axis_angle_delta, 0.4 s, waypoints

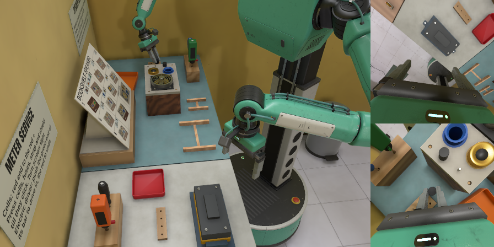R 260 -610 127, -16 39 -91, 92 38 0, 21. L 549 290 292, 0 0 -100, 0 -100 0, 110. Base. Camera 1039 686 963, -45 -61 -65, -80 61 -1

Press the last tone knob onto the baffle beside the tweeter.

right position: 2.5 3.6 4.3; rotation: 0.00 0.00 1.00 36.5; gripper: 0.0
left position: 0.0 0.1 0.0; rotation: -0.76 -0.65 0.00 0.1
base: 0.0 0.0 0.0
